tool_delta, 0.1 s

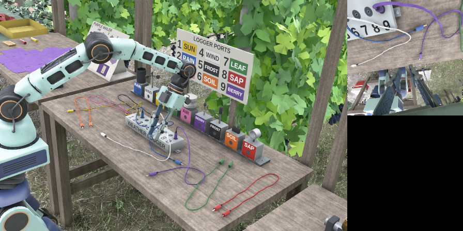R -39 779 1376, -40 88 -26, 69 10 -72, 28. Base. Camera 922, 2 45 89, 100 -5 0

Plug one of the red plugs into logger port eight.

R490504502492484505500
